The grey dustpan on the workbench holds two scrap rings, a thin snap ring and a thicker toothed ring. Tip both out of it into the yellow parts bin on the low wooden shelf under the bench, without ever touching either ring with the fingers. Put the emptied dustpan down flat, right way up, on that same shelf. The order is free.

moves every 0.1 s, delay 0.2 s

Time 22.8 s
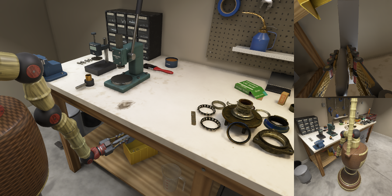C531 R470720496579497562442460571021e393624423

R504501493507500505500
R503500496505500502500
R501498497503501501500
R501497499
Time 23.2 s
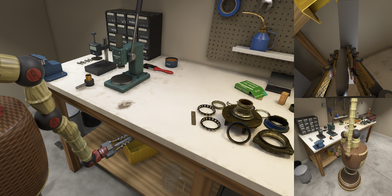C531 R472722492578497562447445564021e394626420

Re521490526
Re520491525
R500497499501499499500
Re521491525
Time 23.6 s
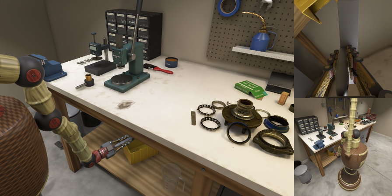C531 R473722492579497561448443564021e394627420

Re520491526
Re519490526
R499498500
R499497500
R496495501500500499500e502496507
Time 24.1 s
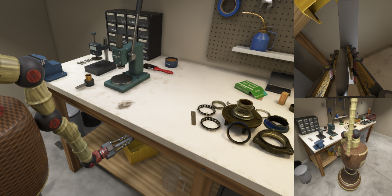C531 R473722491578497562448443563021e394627420

R493492504497500497500e504491514
R487489509494500494500e502487519
R481487512491499491500
R477486515488499489500e498483526
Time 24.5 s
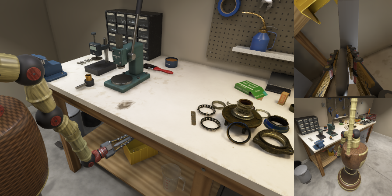C531 R471721492578497562447445565021e395624423

R476487515487498488500
R478489516487498488500
R478493514486497488500
R479493514486497487500
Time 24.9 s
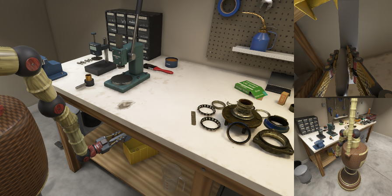C531 R462716499577498563440465572021e395617433

R480494512487497487500
R481496512487497488500
R481497512487496488500
R482497512487496487500
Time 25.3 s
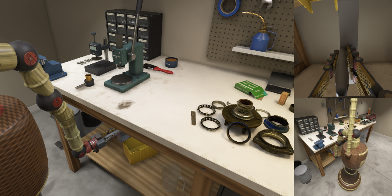C531 R454715504575500566434489575021e391613438

R482498511488496487500
R483498510488496487500
R483499510488496487500
R484500510488496487500
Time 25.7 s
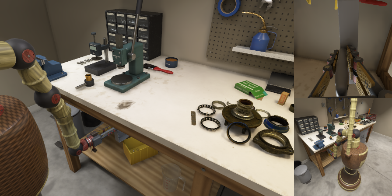C531 R446715510571502570431519570021e387611442

R484500511488496487500
R483501510488496487500
R484500510489496486500
R484501509489496486500
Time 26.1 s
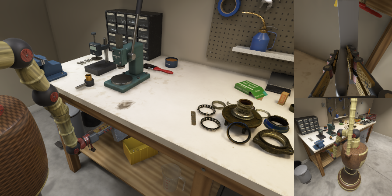C531 R439716515568504573433545560021e384611445

R484501509489495486500
R484501510489495486500
R485501510489495486500
R485501509490496486500
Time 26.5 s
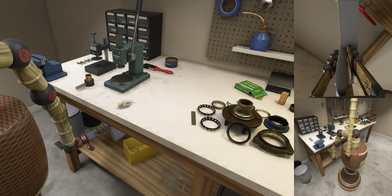C531 R432717520564505576441567545021e380611447

R484501509490495485500
R484501509490495485500
R485501509490495485500
R485501509490495485500
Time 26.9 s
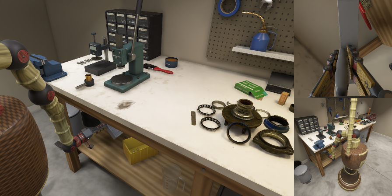C531 R425718525561506579454584529021e377612448

R485501509491495485500
R485501509491495485500
R485500509491495485500
R487499508492495486500
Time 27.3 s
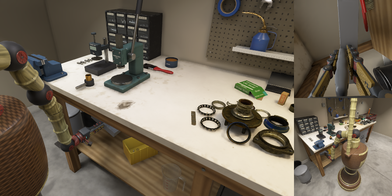C531 R419720529556507582472595511021e375613450

R488500507494496488500
R492499505496497491500
R495498503498498494500
Re498504492
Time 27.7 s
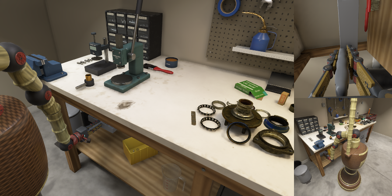C531 R413721533552508585491600496021e372614451

Re498504492
R500497499
hold
hold
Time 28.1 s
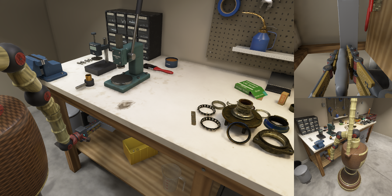C531 R412722534551508586496600493021e372615450

hold
R501497499
R502497499
hold
hold
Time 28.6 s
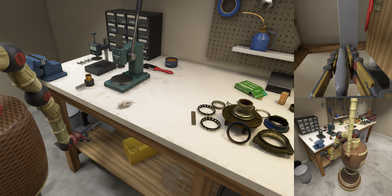C531 R412721534551508586496600494021e372615450

hold
R500499499e499505497
R500502499e499508497
R500508498e499514497
R500514498e499519496
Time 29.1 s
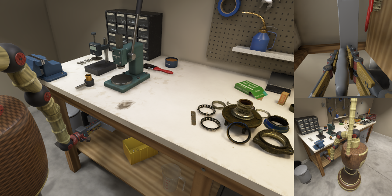C531 R412722534551508586496600494021e372615449

R500519499e499524494
R500519500e499525495
R500518499e499523498
R500517499e499522499
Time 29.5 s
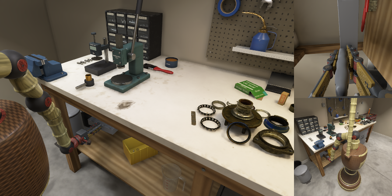C531 R412729534551508586496600494021e372622448

R500518499e499523498
R500517500e499522499
R500517500e499522499
R500516500e500522499
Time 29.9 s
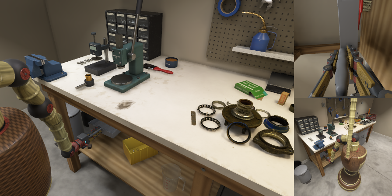C531 R412738533551508586496600494021e372631448

R500516499e500522498
R500516499e499521498
R500516499e499522498
R500517499e499522498
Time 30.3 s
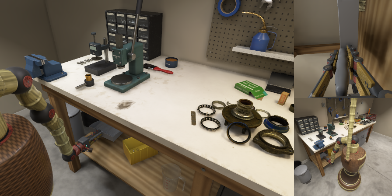C531 R412746533551508586496600494021e372639448

R500516500e500521498
R500515500e500521498
R501515500e500520498
R501517499e499522497
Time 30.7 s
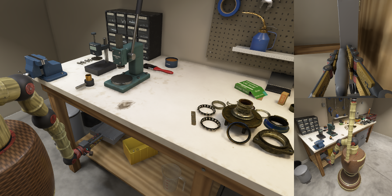C531 R412754533551508586496600494021e372647448

R500516499e499521498
R500515499e499520498
R500514500e499519498
R500514500e499519498
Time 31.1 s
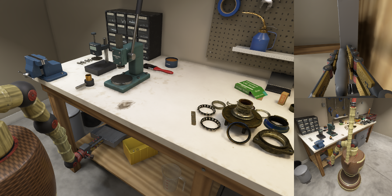C531 R412762533551508586496600494021e372655448

R500514500e499519498
R500514499e499519498
R500513499e499518498
R500510499e500515500
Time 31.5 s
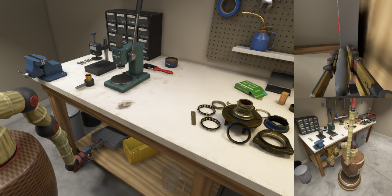C531 R412769534551508586496600494021e372662448

R500505500e500510502
Re500505501
hold
hold
